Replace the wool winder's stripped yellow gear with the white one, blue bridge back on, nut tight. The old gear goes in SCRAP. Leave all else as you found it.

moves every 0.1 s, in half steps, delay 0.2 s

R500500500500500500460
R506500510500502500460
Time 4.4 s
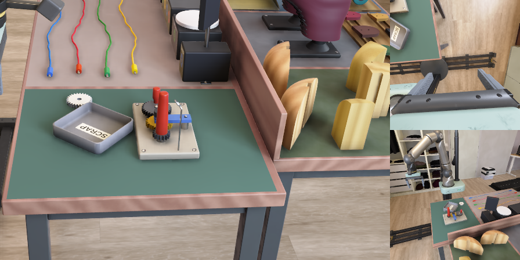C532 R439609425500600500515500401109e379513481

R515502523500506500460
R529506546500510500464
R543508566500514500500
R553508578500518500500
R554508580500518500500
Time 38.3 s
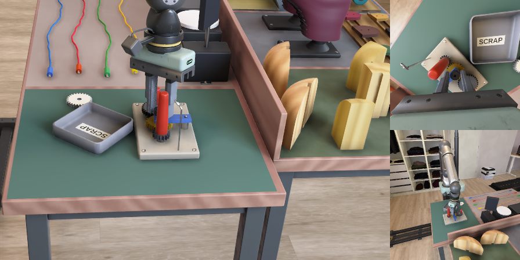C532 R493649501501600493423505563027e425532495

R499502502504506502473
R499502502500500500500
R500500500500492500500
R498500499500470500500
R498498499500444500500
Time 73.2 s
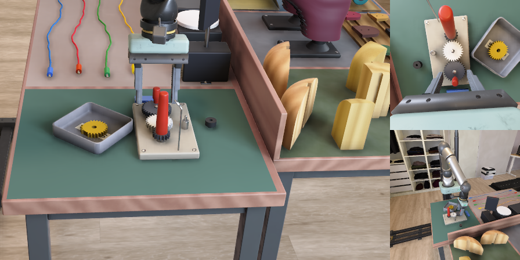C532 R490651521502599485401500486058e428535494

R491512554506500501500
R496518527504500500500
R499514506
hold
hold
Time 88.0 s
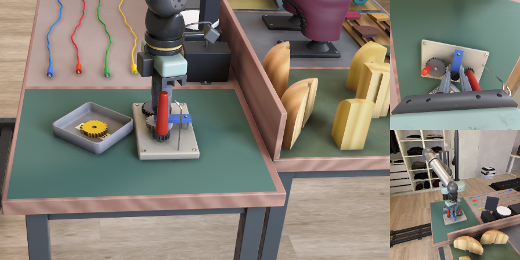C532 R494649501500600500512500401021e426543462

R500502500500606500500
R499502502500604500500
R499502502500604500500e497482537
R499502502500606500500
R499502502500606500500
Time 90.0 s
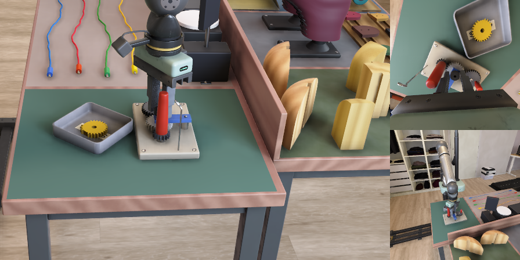C532 R493649501500600500432500573027e425533489

R500500500498496499500
R501498498489486499500
R501494498483472498500
R500496500487440503500
R499500497495410506500e502506474
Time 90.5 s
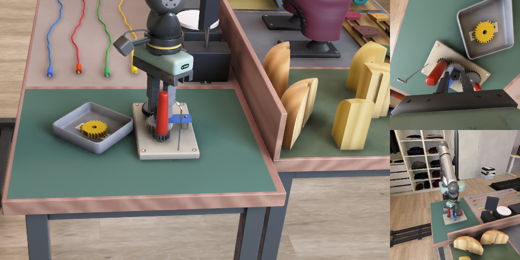C532 R493648501501600492420506560027e425532491

R501502498498398508500
R500500500499396511500
R499500502499394511500e504510464
R500500500500394509500
R500500500498394508500
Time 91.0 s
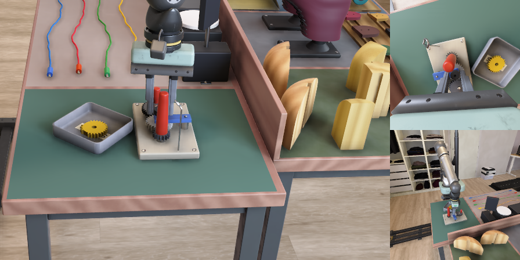C532 R493649501501600491403499477027e425534483

R500500500497396510500e504514462
R500500500499396511500
R501500498500394509500
R500500500498394508500
R498502499497396510500e505520462
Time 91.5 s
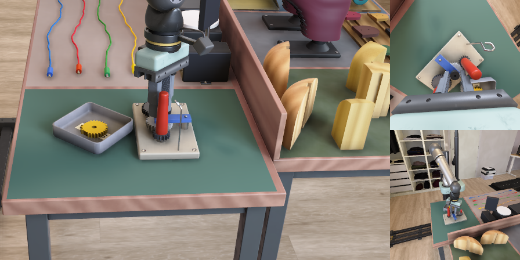C532 R494648501502600492468493406027e426538473

R500502500499396511500
R500500500499394511500
R499500502498394508500e504524466
R500500500498394508500
R501500498499396511500
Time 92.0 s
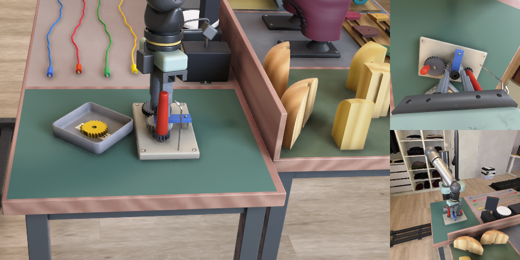C532 R493649501502600491570493429027e427544464

R502500501499396511500e507528468
R500502500498394508500
R500500500498394508500e504526470
R499500502497396510500
R501502498499396511500e504530473
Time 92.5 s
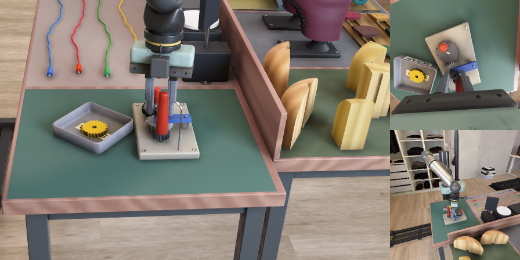C532 R493648501502600491598500522027e429551455

R500500500500394509500
R500500500500400509500e503530472
R501500503508428506500
R501502503516460504500
R500502500513482502500
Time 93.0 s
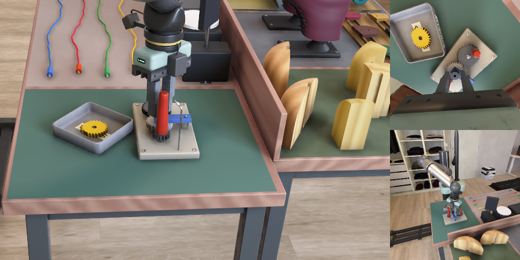C532 R494649501501600494553505585027e430559448

R499502502504494500473
hold
R499500502502506501500
R499500502502528501500
R499500502500554500500
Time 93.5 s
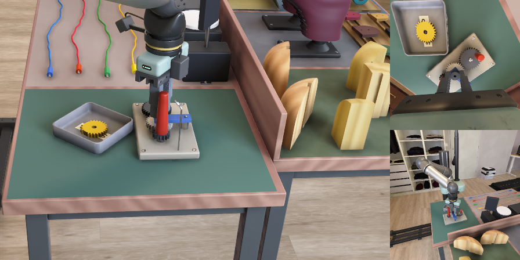C532 R493649501500600500549500587021e429561445

R499500502500578500500e497480514
R499500502500594500500
R499500502500602500500
R499500502500604500500e496470527
R499500502500604500500
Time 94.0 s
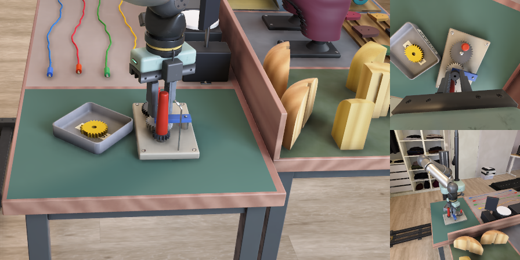C532 R493649501500600500597500524021e428554450

R499500502500602500500
R501500503500602500500e496472530
R501500503498604499500
R501500503498602499500e497472532
R501500503498602499500
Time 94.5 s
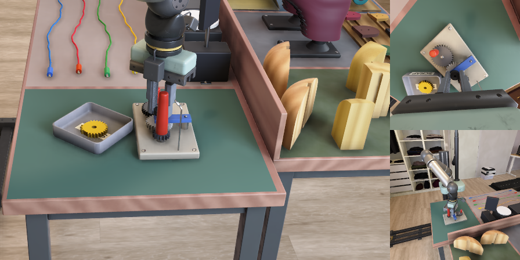C532 R493649501500600500574500432021e427546459

R499500502498602499500
R501500503498602499500e496476536
R501500503498602499500
R501500503498602499500
R499498502498602499500
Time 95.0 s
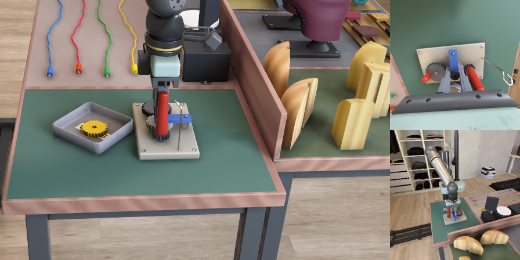C532 R493649501500600500495500400021e426540468

R499498502498604499500e496484536
R499498502500604500500
R499498502500602500500
R499498502498602499500
R499498502500602500500
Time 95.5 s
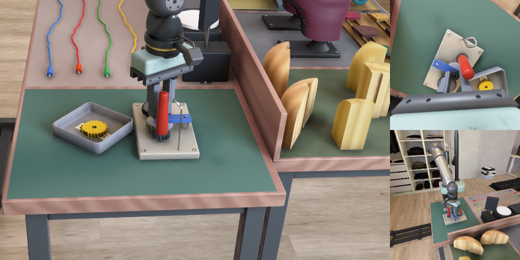C532 R493649501500600500410500457021e425535478

R499498502500602500500e500492531
R499498502499602502500
R499498502500602500500
R499498502500598500500
R499498502500572500500
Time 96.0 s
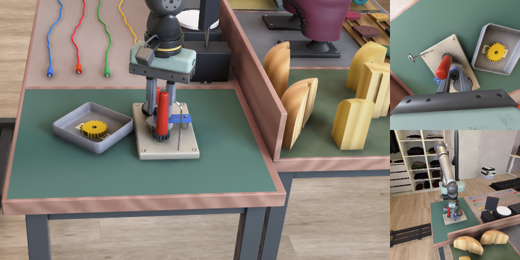C532 R493649501500600500409500542021e425533488

R499498502500542500500e500500509
R499498502500520500500
hold
hold
R499498502500498500510
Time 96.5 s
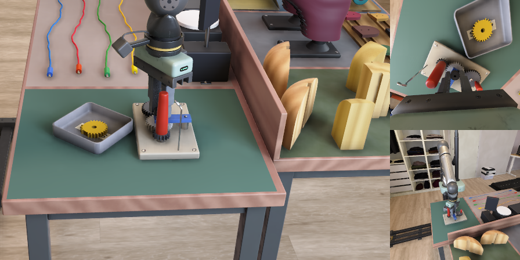C532 R493649501500600500432500574021e424532491

R499498502500498500506
hold
hold
R500502500497498501500
R501500498491488500500
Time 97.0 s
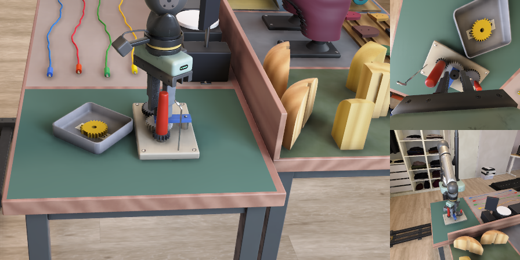C532 R493649501500600500432500573027e424532491

R501498498483470498500
R499498497486440502500
R500500500495410506500
R501502498499398511500e505506462
R500500500499396511500
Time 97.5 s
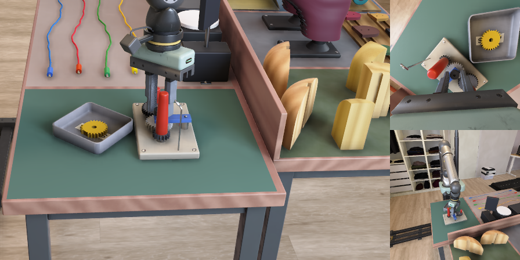C532 R493649501501600491404504527027e425532492

R500500500498394508500
R500500500498394508500e500508464
R500500500499396511500
R501500498499396511500
R500500500500394509500
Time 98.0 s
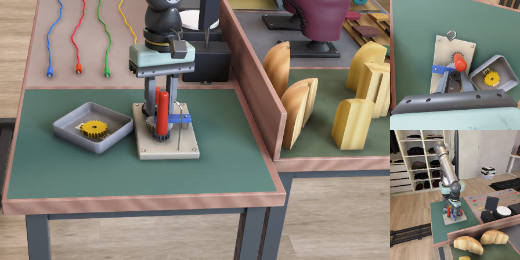C532 R493649501501600491426495433027e426535482

R500500500500394509500e504516462
R500502500497396510500
R500500500497396510500e505518462
R499500502500394509500
R501500498500394509500
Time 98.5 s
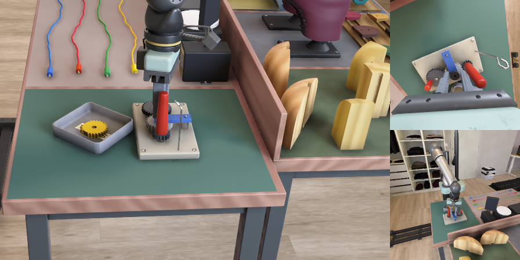C532 R493649501501600491507491401027e427539472

R500500500497396510500e505522467
R500500500497396510500
R498502499499394511500
R500500500500394509500e504526464
R502500501498394508500
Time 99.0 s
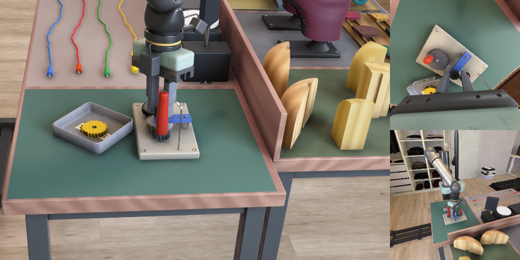C532 R493649501501600491588495453027e428544463

R500502500498396508500
R499502502497396510500e504530469
R498500499497394510500
R500500500499394511500
R500500500502400510500e505530471
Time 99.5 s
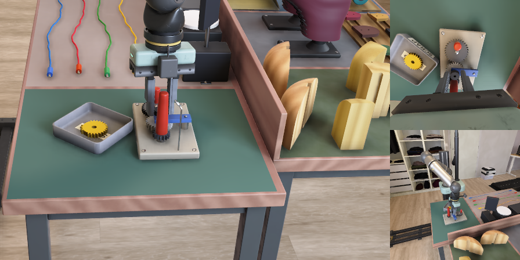C532 R493649501501600491587503549027e429552455

R500502500509428504500
R500502500516460504500
R499500502512482504500
R501500503504494500473
hold
